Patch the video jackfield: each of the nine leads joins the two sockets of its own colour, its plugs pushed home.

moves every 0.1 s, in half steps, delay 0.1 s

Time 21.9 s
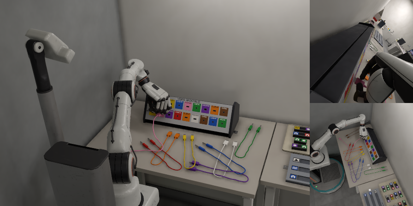C530 R485774701495599486592499460005t526546657i526581658m509564589r485561580l469559572e451692617

R506500502504504506500
R504498501499498496500
hold
Rt504532480i507471480
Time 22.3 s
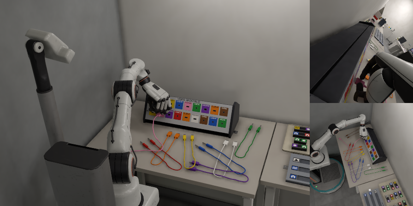C530 R485774701493599487591501458005t526546656i525581658m509564589r485561580l469559572e451692616

hold
hold
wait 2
R504498501498496495500
R503498503496494492500
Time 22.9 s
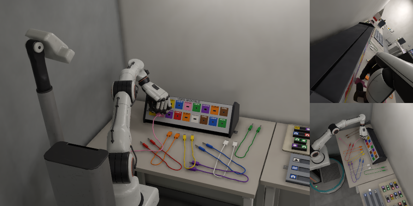C530 R485774701495599487591499459005t526546656i525581658m509564589r485561580l469559572e451692617

R504500501501502503500
R506500500506508513500
R506498502501500503500
R503498503495492490500
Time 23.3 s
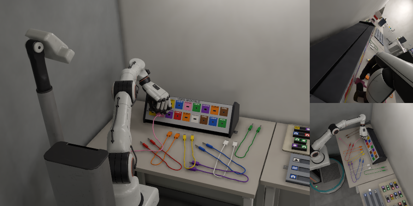C530 R485774701492599487591502459005t525546656i525581658m509564589r485561580l469559572e452692617

R503500503499498497500
R506502502505506510500
R506500502502502501500
R502500505497494490500
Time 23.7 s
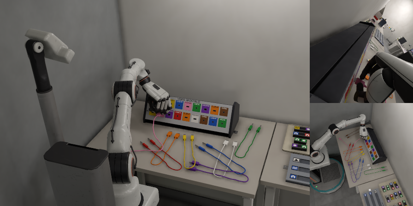C530 R485774701493599487591501458005t524546656i525581658m509564589r485561580l469559572e452692617

R502502505501498498500
R506502502505506510500
R506500500502504507500
R504498501499498497500
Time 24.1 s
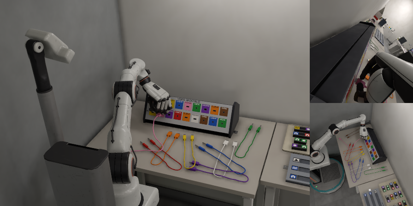C530 R486774702491599488591503458005t525546656i525581658m509564589r485561580l469559572e452693617

hold
hold
R502500501501500498500
hold
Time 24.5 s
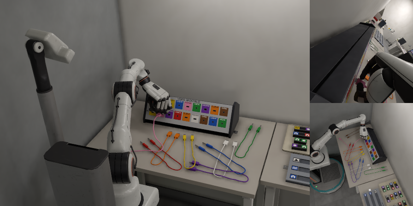C530 R485774702493599487591501459005t525546656i525581659m509564589r485561580l469559572e452693617

hold
hold
hold
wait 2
R504498501498496495500
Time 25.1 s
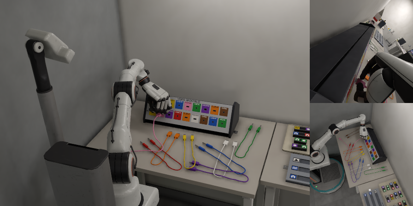C530 R485774702494599487591501459005t525546656i525581659m509564589r485561580l469559572e452693617

R504498501496494494500
R504498501501500503500
R506498500507508511500t504531481i507470478
R506498502503502503500
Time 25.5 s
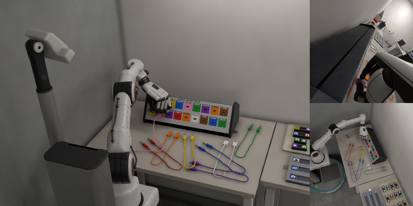C530 R485774702493599487591501459005t525546656i525581659m509564589r485561580l469559572e451694617

R503498503496494492500
R501500503499498497500
R504500501506506508500
R504498499501502503500
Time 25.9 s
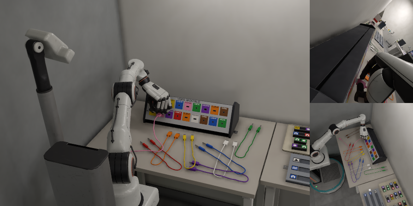C530 R486774703492599488591503458005t524546656i526581659m509564589r485561580l469559572e452694617

R502496501497494490500
R500500500499498497500
R503498499505506510500
R504498499504504508500
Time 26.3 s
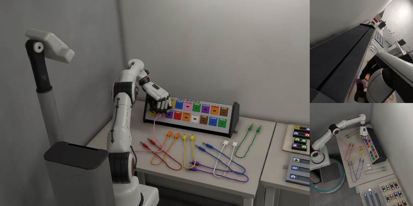C530 R486774702493599487591501459005t524546656i526581659m509564589r485561580l469559572e452694617

R504498501499498497500
R501500503498496495500
hold
R502498501
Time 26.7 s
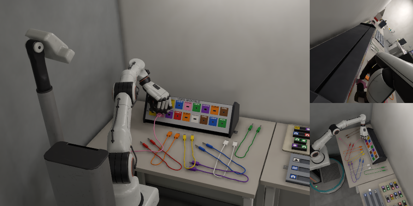C530 R486774703493599487591501460005t524546656i525581659m509564589r485561580l469559572e452694618

hold
hold
R499496496
R498492489
R493486478
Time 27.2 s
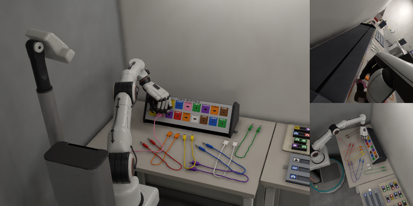C530 R486774702493599487592501460005t524546656i526581659m509564589r485561580l469559572e452693617

R490480469t504528484i506473481m500500499l500500499
R484474462501500498500t503524487i505477485m500500498r500501498l500501498
R481472457501498496500t502523487i505478485l500501499
R472474454504492495500t502526485i505475483m501500500l501500500
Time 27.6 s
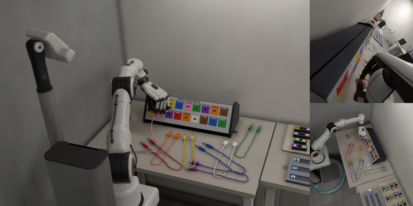C530 R483770696494599488592501460005t526546656i525581659m509564588r486562578l468560571e450681610

R464478451508484490500t503529484i506473481m500500501r500500501
R457486453514476486500t503531482i507470479l501499501
R451494453516472484500i506470478
R448500450518468485500
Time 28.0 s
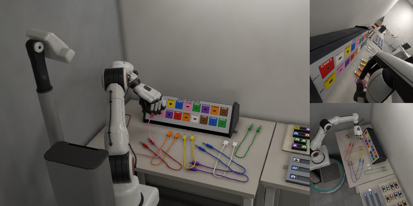C530 R475767686503600496596496474005t526546656i526581659m509564588r486562579l469559571e443663594

R446508449521462488500
R445514447522458493500
R444522442522456497500
R442528442525452502500
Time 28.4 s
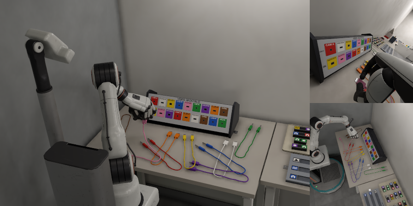C530 R465768678510599512599490498005t526546656i526581659m509564588r486562579l469559572e440653580

R446536443523448508500
R448544443520446516500
R454552450514452520500
R467554461509464518500
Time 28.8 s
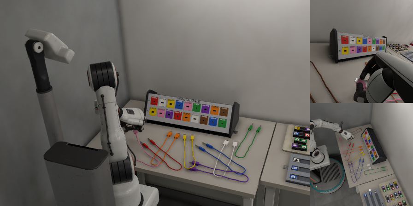C530 R452776667497595532593492535005t526546656i526581659m509564588r486562579l469559572e441646561

R481554476504478514500
R492550487499488508500
R501536496
R503528499
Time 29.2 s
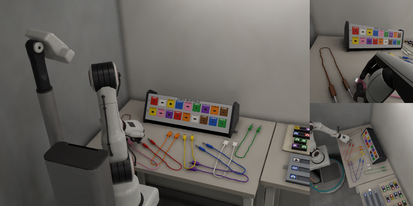C530 R445789661481593532585499553005t526546656i526581659m509564588r486562579l469559572e442646563

R503520499t502530483i506472479
R503514499t500526486i505476484r500500499l500501500
R503514499t500528484i505475484
Rt500531482i505473483l501500500
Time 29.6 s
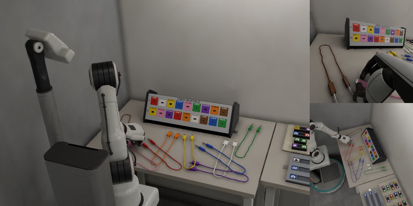C530 R445791662481592533585499552006t527545656i526580657m509564588r486562579l468560572e442647566

Rt502533482i506472482
Rt502533481r499500500
hold
R501510498500500500500
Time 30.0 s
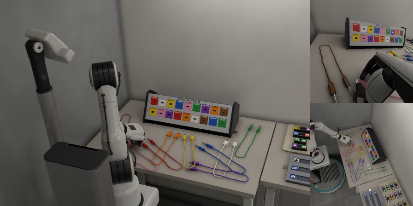C530 R445792662480592533585500552006t527544656i526580656m509564588r485562579l469559571e442647566

Rt500519491i503484491
Rt500502499i500498499
Rt500499500i500501500r501500500
Rt500498500i500502500
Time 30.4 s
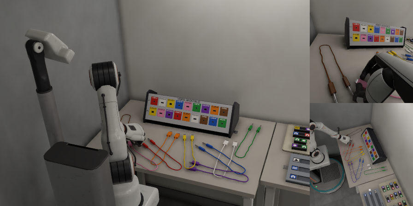C530 R445792662480592533585500552007t528544656i526580656m509564588r485562579l469559572e442647566

Rt499497501i499503501
R503504499t499497500i499503500
Rt498494499i499510500m500498506r500497503l500499502
Rt497493499i499511500m500497510r499498505l501497507
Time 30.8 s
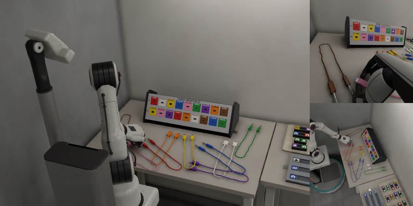C530 R445793661480592533585500552011t528541656i525583656m509564588r486561579l469559572e442647566

Rt496494499m500497511r500496506l501498505
Rt496497499m500500509r500498508l501498508
Rm500501506r500500506
Rt498500500m500501504r500500506l501499505
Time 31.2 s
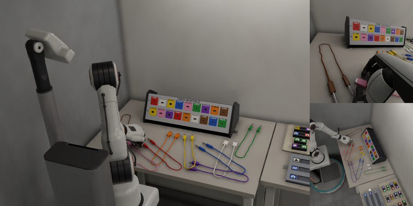C530 R445793661480592533585500552021t524535654i524594656m509561601r486557587l469556578e442647567

Rt499501500i500499500
Rt500502500r500500503l501500502
Rm500500501
R501492498t501502500l500500501
R501480498t502502500
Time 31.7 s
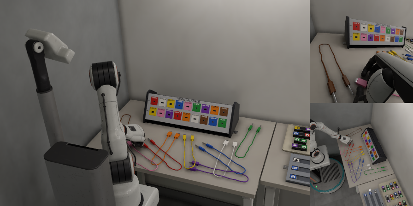C530 R445793661480592533585500552020t522536654i525593656m509562605r486558593l470555584e442647566

R501462498t502503500
R502444501
R502440501
R501450498
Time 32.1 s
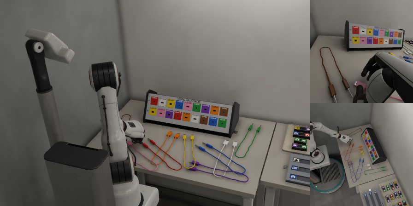C530 R445784662481592533585499552017t524539654i525593656m509562605r486558594l470555585e444644556

R501468498
hold
hold
hold
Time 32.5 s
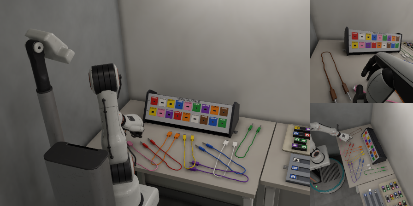C530 R445778661481592533585500552017t524539654i525593656m509562605r486558594l470555585e444643552

R501498498
B502497500
B508489500
B517476500
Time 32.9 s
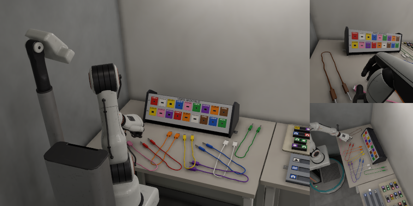C530 R445778661481592533585499552017t524539654i525593656m509562605r486558594l470555585e445643552

B525464500
B530458500
B531457500
B529458500
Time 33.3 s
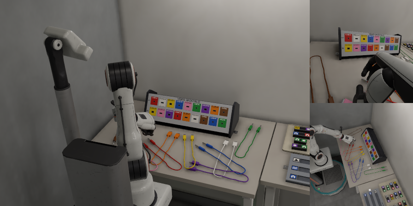C530 R462778665481592533585499552017t524539654i525593656m509562605r486558594l470555585e461643556

B524465500
B516477500
B507490500
hold
